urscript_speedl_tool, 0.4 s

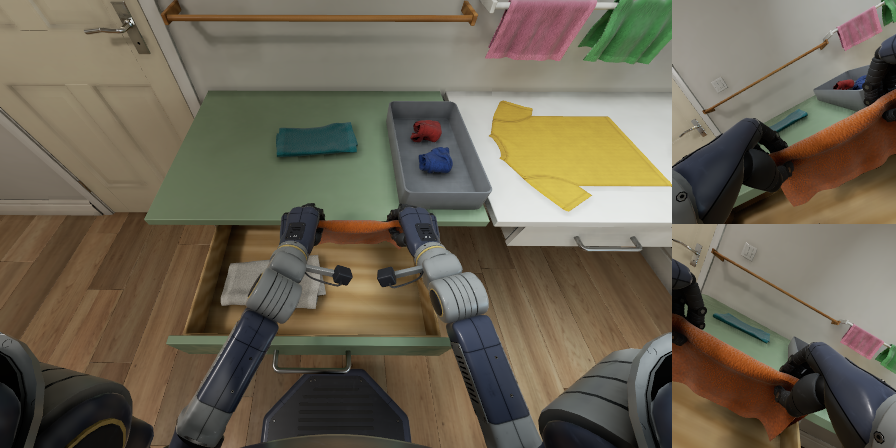R 130 520 355, -21 82 54, 0 -55 84, 5, tips 16 39 122, 21 59 125, 4 60 124, -13 60 120, -27 86 110. L -38 521 357, 21 82 53, 0 54 -84, 5, tips 16 -40 122, 21 -59 125, 4 -61 125, -13 -55 122, -27 -56 109. Base. Head 0 55. Camera 1380, 0 82 57, 100 0 0

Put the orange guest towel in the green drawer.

speedl(in_tool([-0.022, -0.006, 0.021, 0.00, 0.00, 0.00]), a=5) # right
rq_move(255) # right
set_thumb([0.000, 0.000, 0.000]) # right
set_index([0.000, 0.000, 0.000]) # right
set_middle([0.000, 0.000, 0.000]) # right
set_ring([0.000, 0.000, 0.000]) # right
set_little([0.000, 0.000, 0.000]) # right
speedl(in_tool([0.011, 0.005, 0.025, 0.00, 0.00, 0.00]), a=5) # left
rq_move(255) # left
set_thumb([0.000, 0.000, 0.000]) # left
set_index([0.000, 0.000, 0.000]) # left
set_middle([0.000, 0.000, 0.000]) # left
set_ring([0.000, 0.000, 0.000]) # left
set_little([0.000, 0.000, 0.000]) # left
set_base([0.000, 0.000, 0.000])
set_head([0.00, 0.00])
